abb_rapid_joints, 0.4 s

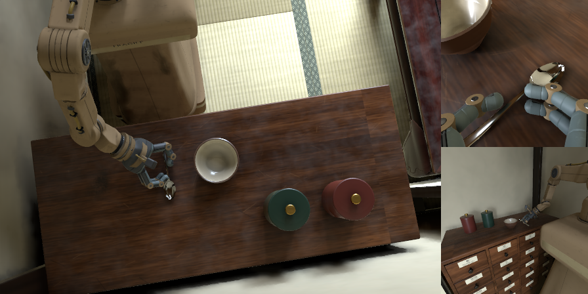R joints 14 70 87 -74 -52 133, 485 61 12, 45 61 -65, 80 -59 0, 20, tips 0 -18 108, 10 16 109, -10 16 109. Torso joints 525. Camera 568 162 1118, -11 3 -99, 16 99 1
MoveAbsJ [13.7,70.5,87.5,-74.1,-51.9,133.4], vmax, fine, tool0;
g_MoveTo 19.9;
Set_thumb [0.0,-18.1,108.0];
Set_index [9.7,16.2,109.1];
Set_middle [-9.7,16.3,109.0];
Set_torso [524.8];

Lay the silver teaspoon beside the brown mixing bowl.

MoveAbsJ [13.4,61.2,95.3,-74.1,-50.9,135.0], vmax, fine, tool0;
g_MoveTo 20.7;
Set_thumb [0.0,-18.0,108.0];
Set_index [9.7,16.4,108.3];
Set_middle [-9.7,16.5,108.9];
